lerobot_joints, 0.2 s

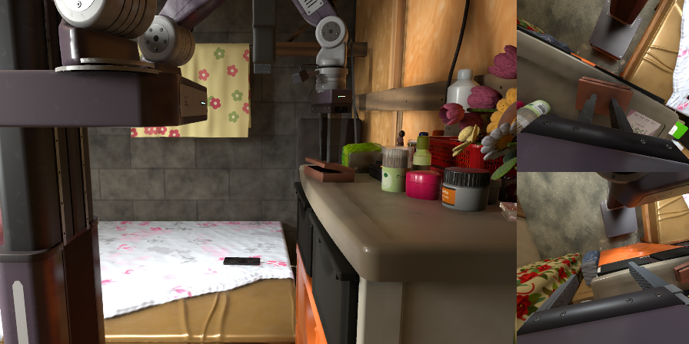R joints 21 -3 130 0 53 -21, 284 -276 1213, 0 0 -100, 0 100 0, 110. L joints -16 43 103 0 34 29, 436 82 1049, 0 0 -100, -23 97 0, 29. Torso joints 844. Camera 276 -770 1150, 0 99 -16, 100 0 0
{"right_j1.pos": 21.4, "right_j2.pos": -3.0, "right_j3.pos": 129.8, "right_j4.pos": -0.1, "right_j5.pos": 53.2, "right_j6.pos": -21.3, "right_grip.pos": 100, "left_j1.pos": -15.6, "left_j2.pos": 42.7, "left_j3.pos": 102.8, "left_j4.pos": 0.1, "left_j5.pos": 34.3, "left_j6.pos": 28.7, "left_grip.pos": 27, "t1.pos": 844.4}

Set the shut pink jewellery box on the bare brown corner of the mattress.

{"right_j1.pos": 21.4, "right_j2.pos": -3.0, "right_j3.pos": 129.8, "right_j4.pos": -0.1, "right_j5.pos": 53.2, "right_j6.pos": -21.3, "right_grip.pos": 100, "left_j1.pos": -15.7, "left_j2.pos": 43.5, "left_j3.pos": 103.1, "left_j4.pos": 0.1, "left_j5.pos": 33.1, "left_j6.pos": 28.8, "left_grip.pos": 27, "t1.pos": 844.4}
